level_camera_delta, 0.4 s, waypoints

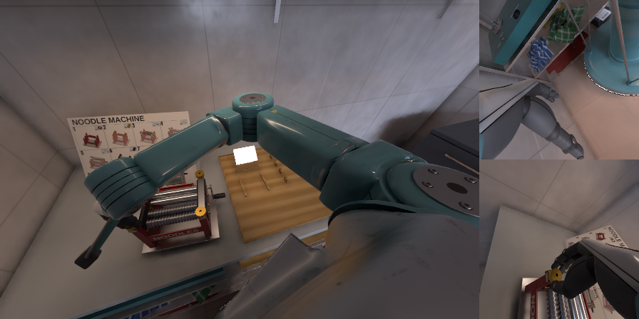R -268 387 167, 0 100 0, -91 0 42, 17, tips 8 31 123, 25 62 125, 6 64 124. L -222 747 -339, 5 89 -46, 42 -44 -80, 96, tips 15 12 123, 21 -106 124, 4 -106 125. Base. Head -41 45. Camera 1357, 0 70 71, 100 0 0

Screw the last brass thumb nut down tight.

R497499498501557500483t515527489i497485495m499485494 L500500500502501500500t500500500 B500500500 E501500
